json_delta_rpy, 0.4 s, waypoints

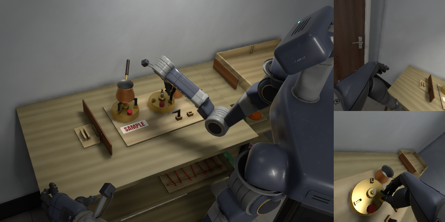R 491 -407 106, 1 -2 -100, -18 -98 2, 0, tips 15 39 124, 24 53 125, 6 54 125, -10 42 56, -22 41 51. L 521 311 268, 31 -72 -62, -95 -24 -20, 96, tips 15 12 123, 21 -106 124, 4 -106 125, -13 -107 122, -28 -104 102. Base. Camera 160 736 1052, 21 -72 -67, -93 -35 8

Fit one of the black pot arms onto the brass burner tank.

{"right": {"position": {"x": -0.4, "y": 0.6, "z": -3.0}, "thumb": {"thumb_x": 1.0, "thumb_y": 7.0, "thumb_z": -2.0}, "index": {"index_x": -1.0, "index_y": -4.0, "index_z": -1.0}, "middle": {"middle_x": 0.0, "middle_y": -3.0, "middle_z": -1.0}, "ring": {"ring_x": -0.5, "ring_y": -0.5, "ring_z": 0.2}, "little": {"little_x": 0.6, "little_y": -0.4, "little_z": 0.4}}, "left": {"rotation": {"roll": 0.0, "pitch": -0.1, "yaw": 0.0}}, "base": {"forward": 0.1, "left": 0.0, "turn_left": 0.0}}
